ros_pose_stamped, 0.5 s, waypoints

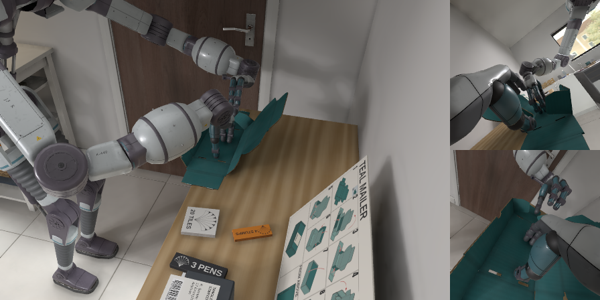R 671 88 822, 0 0 -100, 7 100 0, 75, tips 21 10 153, 30 106 154, 6 105 154. L 677 255 885, 7 -82 -57, -6 57 -82, 79, tips 22 -8 153, 30 -108 155, 6 -108 155. Base. Camera 938 -922 1593, -19 77 -60, 97 25 2
right_pose: {position: {x: 0.6710, y: 0.0877, z: 0.8224}, orientation: {x: 0.035, y: 0.999, z: 0.001, w: 0.001}}
right_gripper: {position: 0.0750}
right_thumb: {thumb_x: 0.0213, thumb_y: 0.0103, thumb_z: 0.1530}
right_index: {index_x: 0.0297, index_y: 0.1060, index_z: 0.1542}
right_middle: {middle_x: 0.0058, middle_y: 0.1053, middle_z: 0.1538}
left_pose: {position: {x: 0.6773, y: 0.2546, z: 0.8845}, orientation: {x: -0.041, y: 0.886, z: -0.461, w: 0.019}}
left_gripper: {position: 0.0791}
left_thumb: {thumb_x: 0.0219, thumb_y: -0.0085, thumb_z: 0.1531}
left_index: {index_x: 0.0297, index_y: -0.1082, index_z: 0.1545}
left_middle: {middle_x: 0.0058, middle_y: -0.1079, middle_z: 0.1546}
base: {forward: 0.0000, left: 0.0000, turn_left: 0.000}

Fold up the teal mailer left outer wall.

right_pose: {position: {x: 0.6698, y: 0.0865, z: 0.8100}, orientation: {x: 0.034, y: 0.999, z: 0.000, w: -0.001}}
right_gripper: {position: 0.0741}
right_thumb: {thumb_x: 0.0214, thumb_y: 0.0118, thumb_z: 0.1533}
right_index: {index_x: 0.0299, index_y: 0.1066, index_z: 0.1543}
right_middle: {middle_x: 0.0058, middle_y: 0.1059, middle_z: 0.1541}
left_pose: {position: {x: 0.6162, y: 0.3528, z: 0.8691}, orientation: {x: -0.121, y: 0.896, z: -0.423, w: 0.054}}
left_gripper: {position: 0.0796}
left_thumb: {thumb_x: 0.0210, thumb_y: -0.0077, thumb_z: 0.1532}
left_index: {index_x: 0.0298, index_y: -0.1081, index_z: 0.1546}
left_middle: {middle_x: 0.0058, middle_y: -0.1080, middle_z: 0.1547}
base: {forward: -0.0001, left: 0.0000, turn_left: 0.000}
